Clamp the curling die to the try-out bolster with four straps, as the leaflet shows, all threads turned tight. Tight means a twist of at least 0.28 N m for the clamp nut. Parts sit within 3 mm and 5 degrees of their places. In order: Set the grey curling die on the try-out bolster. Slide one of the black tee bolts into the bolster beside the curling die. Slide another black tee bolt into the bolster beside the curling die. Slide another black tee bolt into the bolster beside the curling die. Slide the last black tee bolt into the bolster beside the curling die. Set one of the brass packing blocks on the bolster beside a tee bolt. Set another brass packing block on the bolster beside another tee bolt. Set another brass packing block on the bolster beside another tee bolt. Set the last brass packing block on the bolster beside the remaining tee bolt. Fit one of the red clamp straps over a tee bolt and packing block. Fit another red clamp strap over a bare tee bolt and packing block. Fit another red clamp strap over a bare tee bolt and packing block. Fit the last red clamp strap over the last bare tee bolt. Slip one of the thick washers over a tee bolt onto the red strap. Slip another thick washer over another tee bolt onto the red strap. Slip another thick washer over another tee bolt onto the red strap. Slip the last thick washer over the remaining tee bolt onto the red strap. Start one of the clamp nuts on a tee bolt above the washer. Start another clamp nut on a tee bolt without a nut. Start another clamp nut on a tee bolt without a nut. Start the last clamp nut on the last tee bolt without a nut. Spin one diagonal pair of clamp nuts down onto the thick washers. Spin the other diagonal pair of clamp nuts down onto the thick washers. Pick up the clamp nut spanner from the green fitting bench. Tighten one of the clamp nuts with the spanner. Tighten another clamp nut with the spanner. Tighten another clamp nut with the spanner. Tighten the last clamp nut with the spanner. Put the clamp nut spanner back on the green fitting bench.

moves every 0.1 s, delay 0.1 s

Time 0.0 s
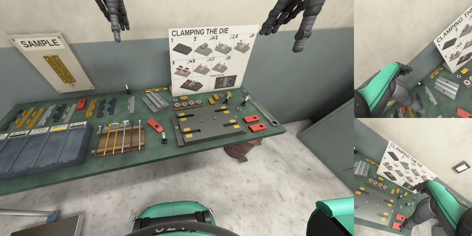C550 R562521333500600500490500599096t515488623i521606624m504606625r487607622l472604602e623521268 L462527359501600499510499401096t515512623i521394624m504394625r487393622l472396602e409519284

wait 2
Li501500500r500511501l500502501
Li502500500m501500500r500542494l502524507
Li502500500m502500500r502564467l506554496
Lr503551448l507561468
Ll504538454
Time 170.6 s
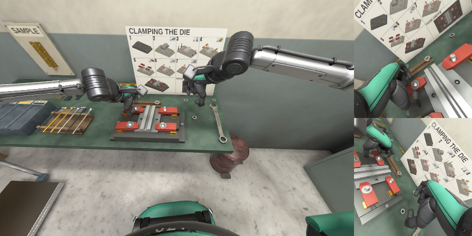C550 R517573338499600501451499587024t517519606i517574607m506543574r490540566l479539560e611532286 L460590342499600504497504400023t516480607i517427608m506457574r490459564l478461560e389527267

R494493503500501500500 L493471503e499488495
R487496509500503500500 L487464506499500500500e497485492
R477503518500506500500 L480459510
R466514525500509500500 L474458513498500500500
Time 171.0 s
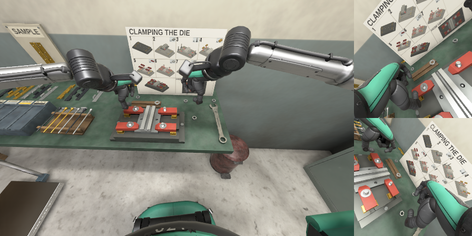C550 R515571340499600501453499588024t517519606i517574607m506543574r490540566l479539560e608531289 L457579343499600504497503400023t516480607i517427608m506457574r490460566l479461559e388522264

R459521531500510500500 L472458514
R456526533500511500500e449507529 L474462513498500499500
R455527533501511500500e446508525 L480471509
R456526532501511500500e446509519 L487480506
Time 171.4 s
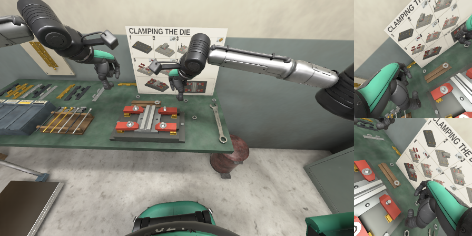C550 R499578351500600499465500594024t517519606i517574607m506543574r490540566l479539560e590534301 L446562348499600501497501400023t516480607i517427608m506457574r490460566l479461559e387519260

R462525528501510500500 L493489503
R470522523501508500500
R480518515501505501500
R490513508
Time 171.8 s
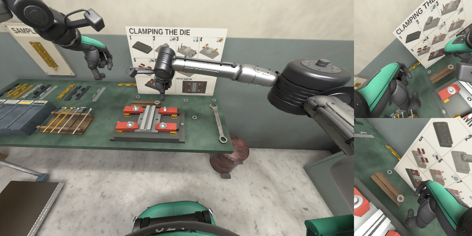C550 R483589363500600500478500598024t517519606i517574607m506543574r490540566l479539560e569538307 L442556350500600500497500400023t516480607i517427608m506457574r490460566l479461559e387517260

R497508503501501500500
hold
hold
hold
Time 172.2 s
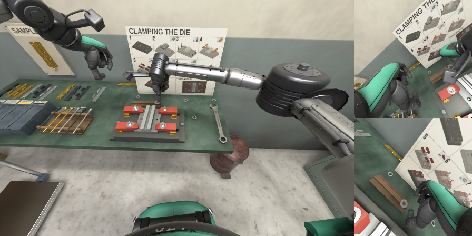C550 R480592365500600500481500598024t517519606i517574607m506543574r490540566l479539560e565540307 L442557350500600500497500400023t516480607i517427608m506457574r490460566l479461559e386517260

R500503500
R499508500
R497515500
R496519500
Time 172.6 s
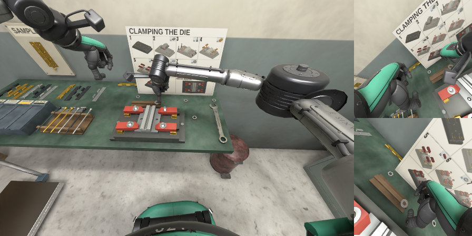C550 R480594365500600501481499598024t517519606i517574607m506543574r490540566l479539560e565541307 L442557350500600500497500400023t516480607i517427608m506457574r490460566l479461559e386518260

R497520500
R498517500
R499512499 L500499500
R500506500
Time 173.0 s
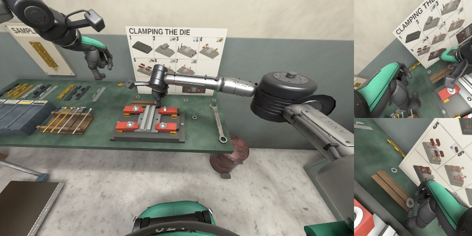C550 R478602365500600500481500598024t517519606i517574607m506543574r490540566l479539560e563545307 L442557350500600500497500400023t516480607i517427608m506457574r490460566l479461559e386517260

R500502500
hold
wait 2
Rt500505500i500495500
hold
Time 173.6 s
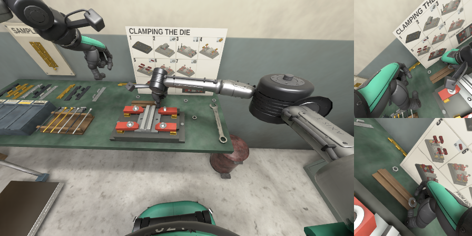C550 R478603365500600501481499598024t517519606i517574607m506543574r490540566l479539560e563545307 L442556350500600500497500400023t516480607i517427608m506457574r490460566l479461559e386517260

hold
Ri500495500
Rt500502500
Rt501502500i501495500
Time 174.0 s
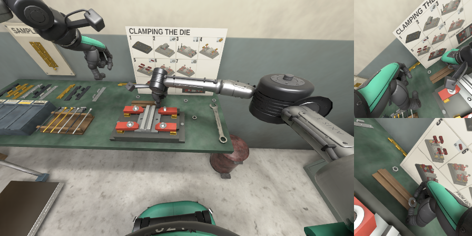C550 R478603365499600501481499598017t517524606i517568607m506543574r490540566l479539560e563545307 L442556350500600500497500400023t516480607i517427608m506457574r490460566l479461559e386517260

Rt501503500i501495500
Rt501504500i501495500
Rt499500500i499500500
Rt500501499i500498499m500500499r500500499l500500499
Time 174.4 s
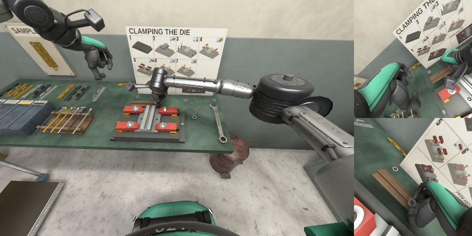C550 R478603365499600501481499598012t517527607i518563608m506543574r490540566l479539560e563545307 L442556350500600500497500400023t516480607i517427608m506457574r490460566l479461559e386517260

Rt500503498i500497498m500500497r500500497l500500497
Rl501500497
Rt500504499i500496499m500500497r500500497
Rt500503499i501495499m500500497r500500497l501501497
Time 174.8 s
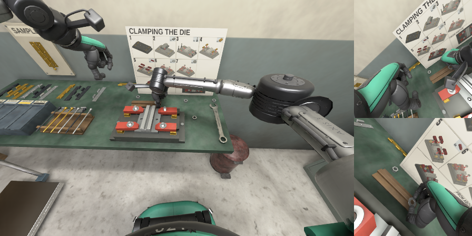C550 R478603365499600501481499598010t517528606i518563607m506543572r490540563l479539557e563545307 L442556350500600500497500400023t516480607i517427608m506457574r490460566l479461559e386517260

Rm500500497
R500501500m500500497r500500497l500500498
Rm500500497r500501498l500501498
hold
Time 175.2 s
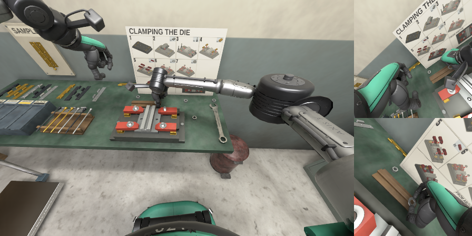C550 R478603365499600501481499598010t517528607i518564608m506543568r490540560l479540555e563545307 L442556350500600500497500400023t516480607i517427608m506457574r490460566l479461559e386518260

R500500500m500501498r500501499
R500495500500499500500e502494501
R500489499m500501498r500501499l500501499
R502478497
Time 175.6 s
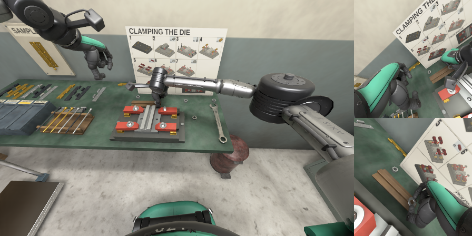C550 R478602365499600501480499598010t518529606i518564608m506544566r490541559l479541553e563544307 L442556350500600500497500400023t516480607i517427608m506457574r490460566l479461559e386517260

R504465494500498500500
R508458488500495500500
R513457479500492500500e527480497
R519467471500489500500e536483494
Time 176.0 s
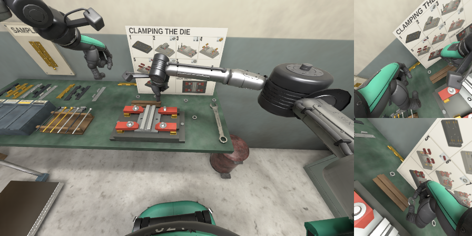C550 R480590362499600501477499597010t518529606i518564609m506545564r490542558l478542552e567539307 L442556350500600500497500400023t516480607i517427608m506457574r490460566l479461559e386517260

R524481463500485500500
R525497461499485500500
R522507467499487500500
R515512477499491500500
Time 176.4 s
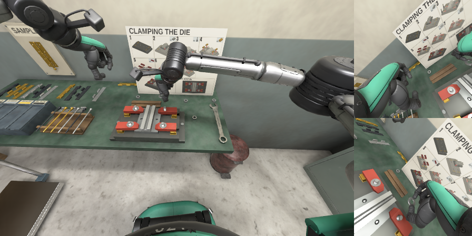C550 R489581349499600502459498591010t518529606i518564609m506545564r490542558l478542552e584535304 L442556350500600500497500400023t516480607i517427608m506457574r490460566l479461559e386518260

R507511487499495500500
R502507495
hold
hold
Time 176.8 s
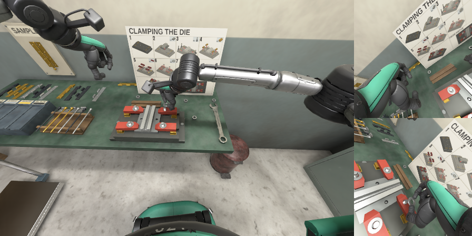C550 R493585342499600501451499587010t518529606i518564609m506545564r490542558l478542552e590537301 L442556350500600500497500400023t516480607i517427608m506457574r490460566l479461559e386517260

hold
R499500498501500499500
R497501497503500499500t499501500i501494497r499501499
R496501497504499500500
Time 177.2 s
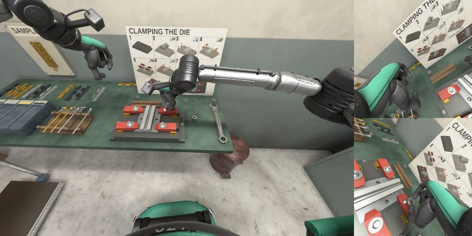C550 R493586342500600502451498587010t518529606i518564609m506545564r490542558l478542552e590537301 L442556350500600500497500400023t516480607i517427608m506457574r490460566l479461559e386517260

R496502497505500500500
R497503498504500500500
R498504498
R499505500
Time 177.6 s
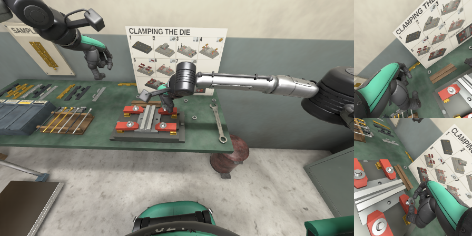C550 R492587341500600507451493587010t517528607i518563608m506545564r490542557l478542552e589538301 L442556350500600500497500400023t516480607i517427608m506457574r490460566l479461559e386517260

R500506500
R500507500e500500500
R500507500
R500505500
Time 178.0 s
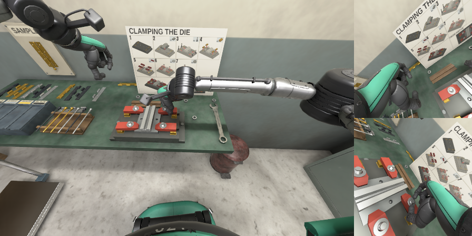C550 R491590341500600507451493587010t517528607i518563608m506545564r490542557l478542552e589539301 L442556350500600500497500400023t516480607i517427608m506457574r490460566l479461559e386517260

R501504499
hold
hold
R500501500
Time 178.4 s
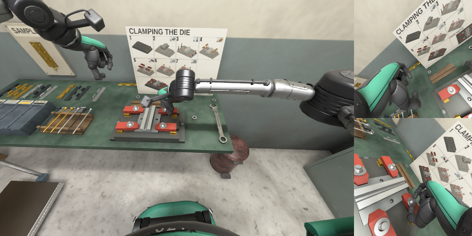C550 R492591341499600508451493587010t517528607i518563608m506545564r490542557l478542552e589540301 L442556350500600500497500400023t516480607i517427608m506457574r490460566l479461559e386517260

hold
hold
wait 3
Li500499500
Lt501502504i500496506m500500505
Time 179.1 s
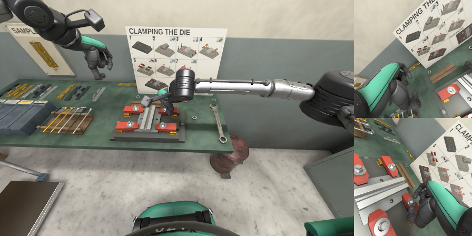C550 R492591341500600507451493587010t517529607i518563608m506545564r490542557l478542552e589540301 L442556350500600500497500400023t516480607i517427608m506457574r490460566l479461559e386517260

Lt502509513i501486514m499495523
Lt501521517i503476516m498472544
Lt500528511i504475509m498448543
Lt499523504i505486503m498448527
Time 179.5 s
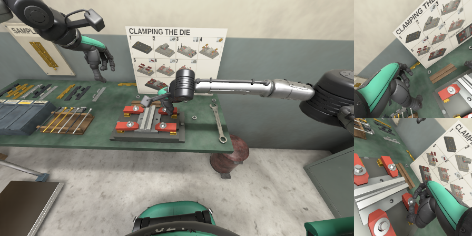C550 R492591341500600507451493587010t517529607i518563608m506545564r490542557l478542552e589540301 L442556350500600500497500400055t518495623i518406624m504443610r490460566l479461559e386517260

Lt498512499i505495500m503463507
Lt498504499i503497499m502482500
hold
Lt499501500m501497500
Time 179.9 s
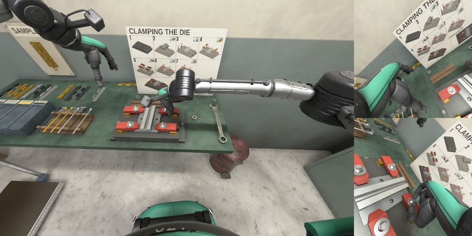C550 R491591341500600507451493587010t517529607i518563608m506545564r490542557l478542552e589540301 L442556350500600500497500400096t516511623i523398625m506395625r490460566l479461559e386517260

hold
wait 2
Rt500501499i501496498 L500497500t500493502i501500500m500503500
R500500500i500499499 L501495502500498500500t500487502i500506500m500509500
Rt500499500i500501500 L502498507500494500500t500485501i500509500m500512500
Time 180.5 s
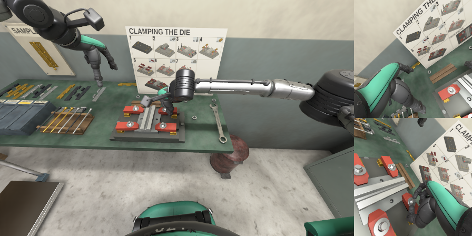C550 R492591341500600507451493587010t517529607i518563608m506545564r490542557l478542552e589540301 L442556350500600500497500400096t515509624i524400626m506395625r490460566l479461559e386517260

R500498500t500498500i500501500 L504505512500490500500t500489500i500508499m500512500
R500492500t500497500i500502500 L507520519499483500500t500491499i500508499m500512500
R501485500t499496500i499505500m500500502r500499502l500499501 L509533526500477500500t500489499i500510499m500512500e523498530
R506479500t499492501i499509500m500499505r500499504 L510543531500473500500t500488500i500512500m500512500
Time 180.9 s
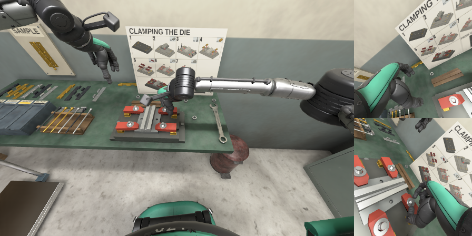C550 R492589341500600507451493587013t517526607i518565608m506545564r490542557l478542552e589539301 L444561356500600499516499401067t515494624i523411625m506411625r490460566l479461559e390517265

R514475498499500500500t499494500m500500506l501498503 L510546533500471500500t500494500i500506500m500510500
R528475496498500500500i499504499m500500506l501498503 L511548532500471500500t500496500i500505500m500505500
R540477495497500500500t500500499m500500505r500500502l501498503 L510545530501473501500t500501500i500501500m500501500
R546481494496500500500r500500502l501499503e538490475 L509539524501479501500t500495500i500504500m500502500r500500499l500500499e538516527
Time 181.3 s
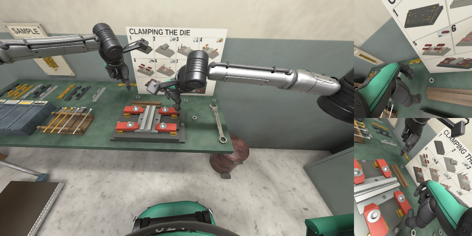C550 R500579340499600506451495587024t516520607i517573608m506544571r490541561l479539555e595535298 L449580370500600499554499416048t515485624i523421625m506422625r490460566l479461559e405520281

R545485493496500500500r500500502l500500502e535491473 L507532518501484501500t500501500i501500500m500501500r500500501l500500501e531513519
R534489494497500500500m500500501r500500502l500500502 L503521510501491500500t500494500i500503500m500504500r500500499l500500499
R520493496498500500500r500500502 L501512504501496500500t500501500i500501500m500501500r500500501l500500501
R508496499l500500502 L499505501
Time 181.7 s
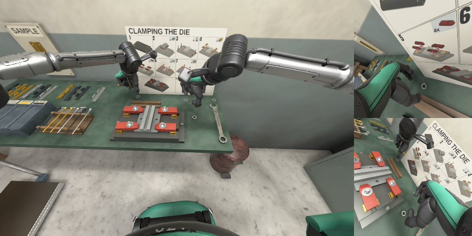C550 R516574338499600502451498587023t517520606i517573607m506544574r490541564l479538558e609532288 L451592376500600500570500428043t515482624i524423625m506424625r490460565l479461559e417526290

R502499500 Lt500502500m500499500
Rr500499501l500501501 L500500500500500500500
hold
Rt500498500i500503500 Lt500497500i500503500m500503500
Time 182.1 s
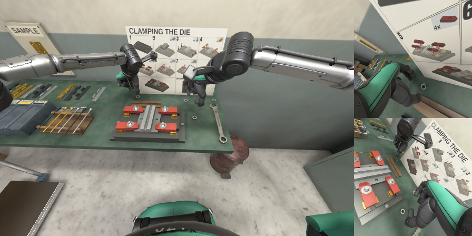C550 R517573338499600501451499587023t517520606i517573607m506544574r490541565l478539560e611532286 L451593377500600500570500429045t515483624i524423625m506424625r490460566l479461560e418527290

R500497499t500497500i500504500 L501503501t500495500i500505500m500505500
R501494497500501500500 L501509502m500505500
R504493491500504500500 L502516502t500496500i500505500m500505500
R508496484500508500500 L502520502t500496500i500505500m500505500
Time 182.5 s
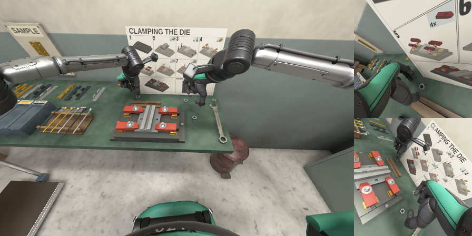C550 R518572337499600501452499588027t517518606i516577607m506544574r490540566l478539560e611532286 L451595377500600500570500429036t515479624i524428625m506428625r490460566l479461560e419528291

R512504474500512500500 L503520502t500496500i500505500m500505500
R515511467500515500500 L502517502t500496500i500505500m500505500
R515516469499515500500 L501510501t500496500i500505500m500505500
R512516475499512500500 L500505500t500496500i500505500m500505500
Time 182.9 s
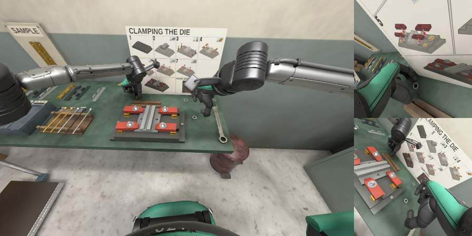C550 R523574326499600501469498595028t517517606i516577607m506544574r490540566l478539560e615532282 L452603378500600500570500429025t515475624i524434625m506435625r490460566l479461560e421532292

R506514485499507499500 Lt500496500i500505500m500505500
R502509493500503499500 Lt500495500i500505500m500505500
R500504499 Lt500495500i500505500m500505500
Lt500494500i500505500m500505500
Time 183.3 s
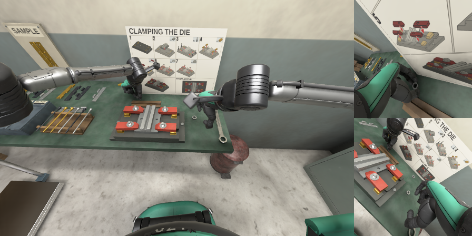C550 R525579320499600501478499597028t517517606i516577607m506544574r490540566l478539560e617534280 L452604378500600500570500429016t515472625i524440625m506441625r490460566l479461560e421533292

R500500500 Lt500497500i500501500m500501500
R500500500e500496500 Lt500492498i499502499m500502499r500500499l500500499
L500500500t501486496i499505498m500504497r500500497l501500497
L500496499t501483494i499507497m499506496
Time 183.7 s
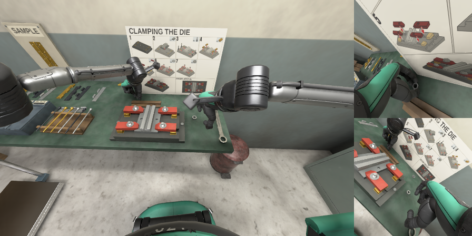C550 R526579320499600501478499597028t517517606i516577607m506544574r490540566l478539560e617533280 L452603378500600500570500429014t515471625i524441626m506442626r490460566l479461559e421533292

L500487497t501485495i499508497m499506497r500500497e497490498
L501478492500501500500t501487496r500500497l501500497e492485496
L503469481500504500500t501490498i498508498m500505499e482482491
L505466470500506500500r500500497e475479486
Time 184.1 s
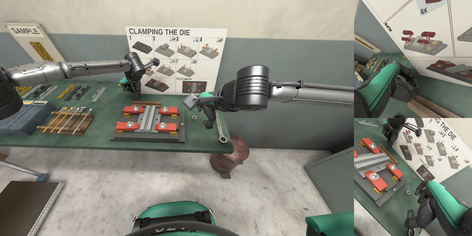C550 R526580320499600501478499597028t517517606i516577607m506544574r490540566l478539560e617533280 L453597376500600500569500428011t515469624i524441626m506443625r490460562l479461556e419529291

L506464460500509500500t501489497r500500497l500500498
L507468451499511500500t502486496i498508497m500505498l500500498
L509474446499511500500t502485495i498509496m500506497r499499497l500499498
L509481446499511500500t502484495e473489476
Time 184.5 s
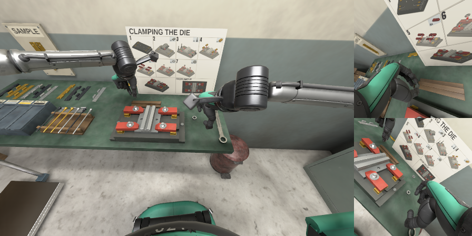C550 R526580320499600501478499597028t517517606i516577607m506544574r490540566l478539560e617533280 L455584358500600501559501419012t515469625i524441626m506443625r491460559l479461553e407521283

L508490455499509500500l500499499e479491480
L506498466499507500500r500499499l500499499e486496486
L503504479499505500500
L501505491t501487497i499509498m500505498r500499499l500499499
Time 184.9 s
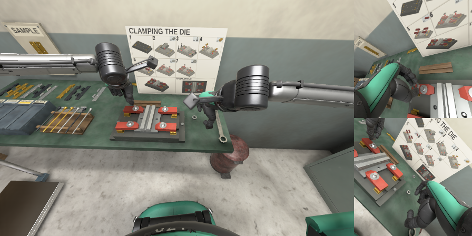C550 R526579320499600501478499597028t517517606i516577607m506544574r490540566l478539560e617533280 L458580341499600501549501413011t515469624i524441625m506444625r490459557l479459552e398518275

L500505497t501489497i499507498m500504498r500499499
L501502499499500500500i499508498
Lr500499499
L500499500
